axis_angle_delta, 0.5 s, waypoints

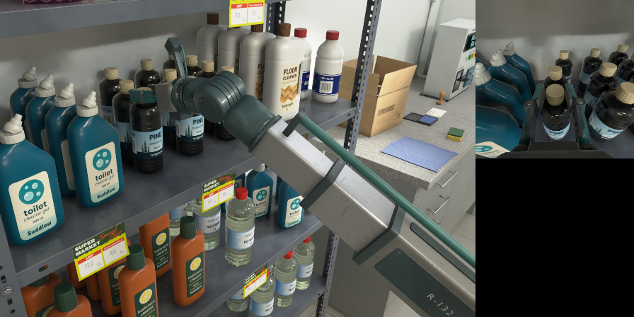R 828 150 1451, 98 0 -22, 0 -100 0, 37. Base. Camera 107 663 1756, 59 -66 -46, -74 -68 3

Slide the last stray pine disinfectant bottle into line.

position: -1.4 0.0 0.2; rotation: -0.61 0.79 -0.02 0.2; gripper: 5.0
